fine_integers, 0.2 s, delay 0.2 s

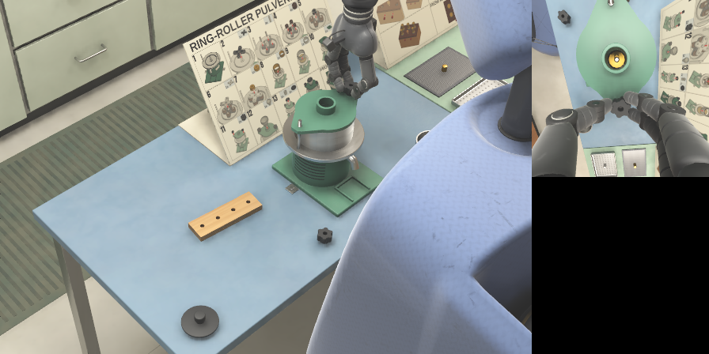R 728 -395 211, 0 0 -100, 100 -1 0, 19, tips 0 -23 176, 15 14 178, -15 23 178. Base. Camera -312 582 1360, 57 -41 -71, -58 -82 1
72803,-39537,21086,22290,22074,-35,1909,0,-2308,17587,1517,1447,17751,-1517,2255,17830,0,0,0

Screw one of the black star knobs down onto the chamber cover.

72855,-39538,21024,26333,17066,-48,405,0,-1422,17312,1517,850,17529,-1517,1159,17475,-1,4,4
